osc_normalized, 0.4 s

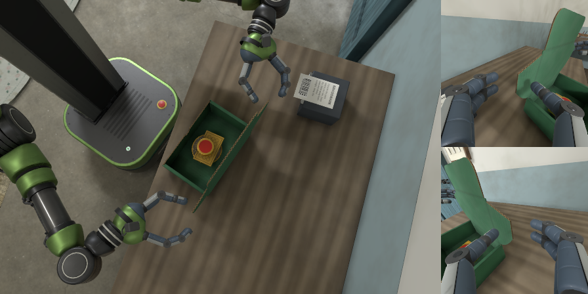R 621 -186 175, 72 65 -25, 67 -74 0, 52, tips 0 -35 146, 12 34 147, -12 34 147. L 621 182 173, 72 -64 -26, -67 -74 -1, 54, tips 0 36 146, 12 -35 147, -12 -35 147. Base. Camera 695 -127 929, -12 16 -98, 82 57 -1

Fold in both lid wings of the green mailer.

[0.024, 0.120, 0.000, -0.008, -0.005, 0.127, 0.40, 0.000, 0.044, 0.001, 0.000, -0.049, 0.001, 0.000, -0.042, 0.001, 0.025, -0.117, -0.002, -0.001, 0.002, -0.124, 0.38, 0.000, -0.044, 0.000, 0.000, 0.048, 0.001, 0.000, 0.042, 0.001, 0.000, 0.000, 0.000]
